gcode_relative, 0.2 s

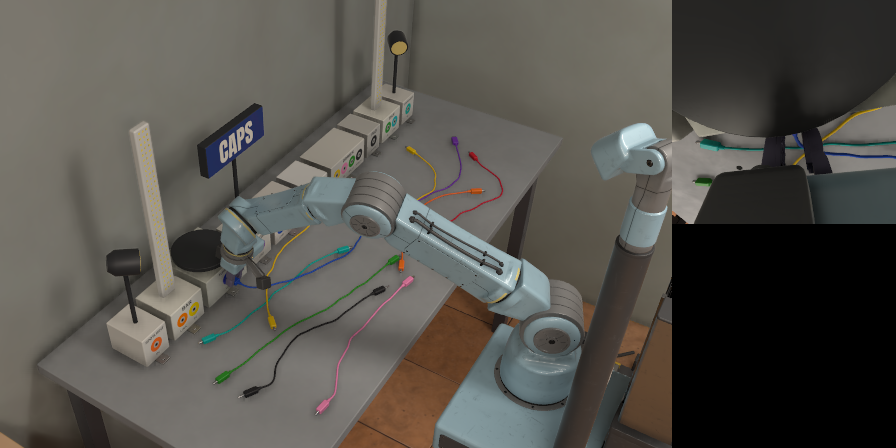R 722 142 49, 23 1 -97, -1 -100 -1, 15. Base. Camera -152 1123 1286, 40 -65 -64, -85 -53 1

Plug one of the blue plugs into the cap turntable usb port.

G91 G1 X0.0 Y0.0 Z0.0 A0.0 B-0.1 C0.1 S30.7
